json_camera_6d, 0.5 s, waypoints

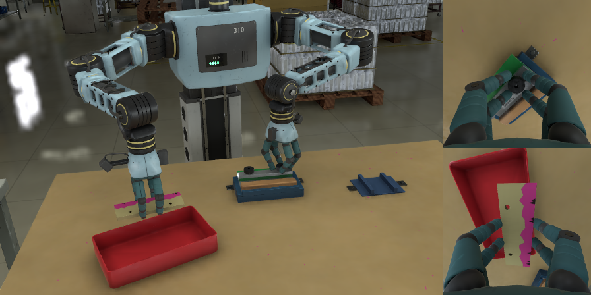R -164 127 1002, 4 92 39, -32 -36 88, 43, tips 18 -30 131, 19 30 131, -19 30 131, -19 -30 131. L 167 49 1247, 5 91 42, 72 26 -65, 16, tips 19 16 131, 19 -17 131, -19 -16 131, -19 16 131. Base. Camera 1412, -5 -91 -42
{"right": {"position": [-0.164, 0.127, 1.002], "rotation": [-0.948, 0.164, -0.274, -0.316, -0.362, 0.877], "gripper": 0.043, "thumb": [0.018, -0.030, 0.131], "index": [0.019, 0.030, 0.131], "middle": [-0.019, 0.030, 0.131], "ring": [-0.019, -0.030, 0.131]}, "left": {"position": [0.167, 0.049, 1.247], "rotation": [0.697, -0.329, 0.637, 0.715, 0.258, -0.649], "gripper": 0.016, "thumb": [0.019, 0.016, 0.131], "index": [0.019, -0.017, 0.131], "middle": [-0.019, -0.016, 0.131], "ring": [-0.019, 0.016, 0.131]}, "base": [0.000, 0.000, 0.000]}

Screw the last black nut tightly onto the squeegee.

{"right": {"position": [-0.147, 0.158, 0.984], "rotation": [-0.911, 0.208, -0.357, -0.410, -0.362, 0.837], "gripper": 0.029, "thumb": [0.018, -0.016, 0.128], "index": [0.019, 0.006, 0.124], "middle": [-0.019, 0.006, 0.124], "ring": [-0.019, -0.007, 0.124]}, "left": {"position": [0.166, 0.049, 1.247], "rotation": [0.573, -0.368, 0.732, 0.818, 0.204, -0.538], "gripper": 0.016, "thumb": [0.019, 0.016, 0.131], "index": [0.019, -0.017, 0.131], "middle": [-0.019, -0.016, 0.131], "ring": [-0.019, 0.016, 0.131]}, "base": [0.001, 0.000, 0.000]}
